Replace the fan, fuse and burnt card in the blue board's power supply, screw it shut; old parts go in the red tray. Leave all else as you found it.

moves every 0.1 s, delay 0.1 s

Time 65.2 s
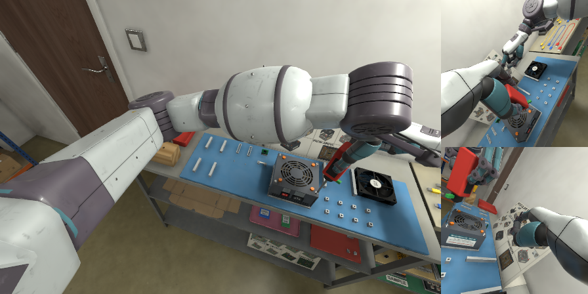C548 R624623353467588534437453562000t544596617i540636649m507550580e658593210 L579603323497600502423499437036t521472653i530416654m506415654e459586348 E514548

hold
hold
hold
hold
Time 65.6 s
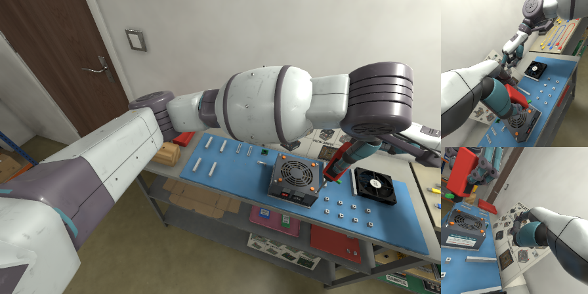C548 R624623353467588534437453562000t544596617i540636649m507550580e658593210 L579603323497600502423499437036t521472653i530416654m506415654e459586348 E514548

hold
hold
hold
hold
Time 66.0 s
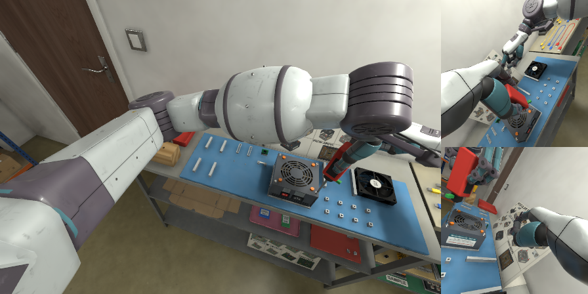C548 R624623353467588534437453562000t544596617i540636649m507550580e658593210 L579603323497600502423499437036t521472653i530416654m506415654e459586348 E514548

hold
hold
hold
hold
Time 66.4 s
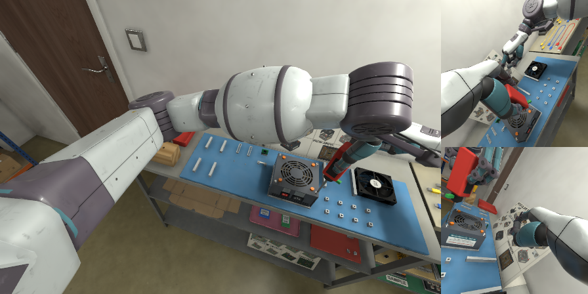C548 R624623353467588534437453562000t544596617i540636649m507550580e658593210 L579603323497600502423499437036t521472653i530416654m506415654e459586348 E514548

hold
hold
hold
hold
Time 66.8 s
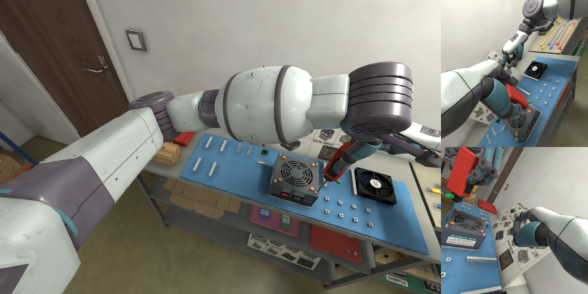C548 R624623353467588534437453562000t544596617i540636649m507550580e658593210 L579603323497600502423499437036t521472653i530416654m506415654e459586348 E514548

hold
hold
hold
hold
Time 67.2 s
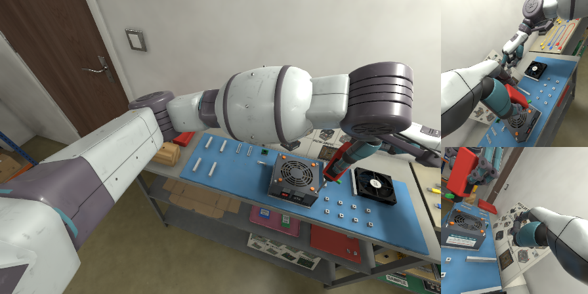C548 R624623353467588534437453562000t544596617i540636649m507550580e658593210 L579603323497600502423499437036t521472653i530416654m506415654e459586348 E514548

hold
hold
hold
hold
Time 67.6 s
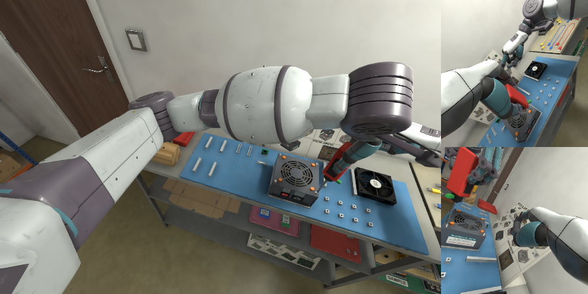C548 R624623353467588534437453562000t544596617i540636649m507550580e658593210 L579603323497600502423499437036t521472653i530416654m506415654e459586348 E514548

hold
hold
hold
hold
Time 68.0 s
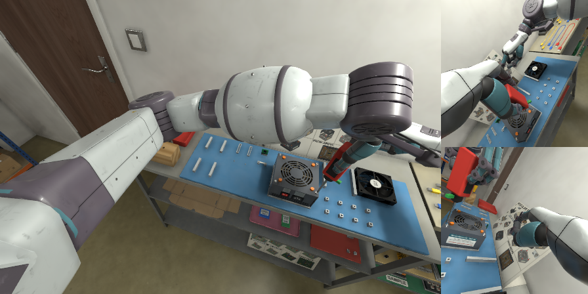C548 R624623353467588534437453562000t544596617i540636649m507550580e658593210 L579603323497600502423499437036t521472653i530416654m506415654e459586348 E514548

hold
hold
hold
hold
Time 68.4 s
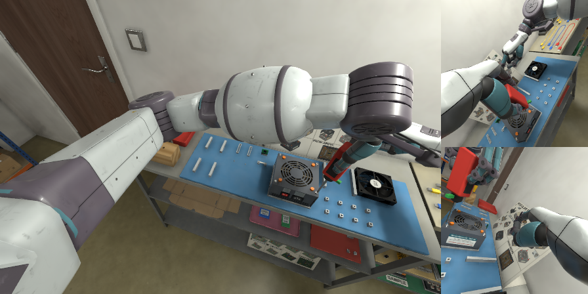C548 R624623353467588534437453562000t544596617i540636649m507550580e658593210 L579603323497600502423499437036t521472653i530416654m506415654e459586348 E514548

hold
hold
hold
hold
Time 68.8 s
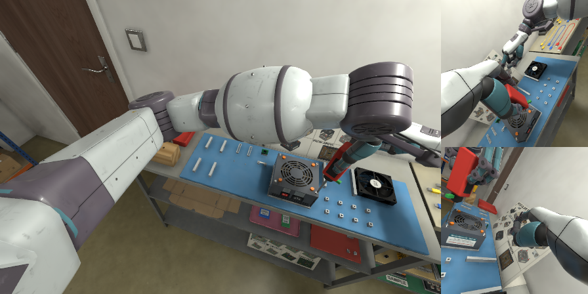C548 R624623353467588534437453562000t544596617i540636649m507550580e658593210 L579603323497600502423499437036t521472653i530416654m506415654e459586348 E514548

hold
hold
hold
hold
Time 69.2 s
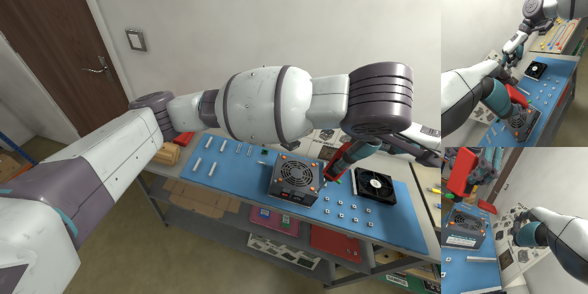C548 R624623353467588534437453562000t544596617i540636649m507550580e658593210 L579603323497600502423499437036t521472653i530416654m506415654e459586348 E514548

hold
hold
L499495501
L497485502e497480507
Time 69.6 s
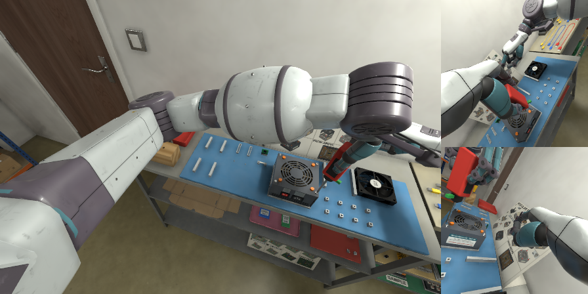C548 R624623353467588534437453562000t544596617i540636649m507550580e658593210 L579603323497600502423499437036t521472653i530416654m506415655e459586348 E514548

L486480506500501500500e483469511
L472483510e467475509
L456492515500501500500e451492504
L446497519500502500500e440500500
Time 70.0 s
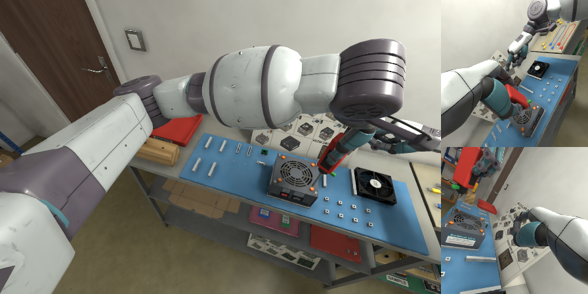C548 R624623353467588534438453562000t544596617i540636649m507550580e657593209 L568596326497600503422499438036t521472653i530416654m506415655e447577351 E514548

L443499521e434501496
L443500521499502500500e433501492
L445499521e434502488
L444500520499502501500e437508483
